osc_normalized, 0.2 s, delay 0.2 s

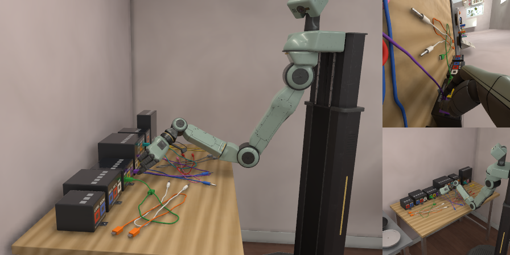R 725 -175 49, 67 -25 -70, 39 92 4, 4, tips 20 42 149, 22 74 150, 8 54 75, -14 52 68. Base. Camera 964 1182 525, -32 -93 -20, -95 32 1

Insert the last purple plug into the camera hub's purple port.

[-0.016, 0.007, 0.002, 0.000, 0.000, 0.000, 1.00, -0.005, -0.010, 0.001, -0.001, 0.006, 0.001, 0.000, 0.000, 0.000, 0.000, 0.000, 0.000, 0.000, 0.000, 0.000]
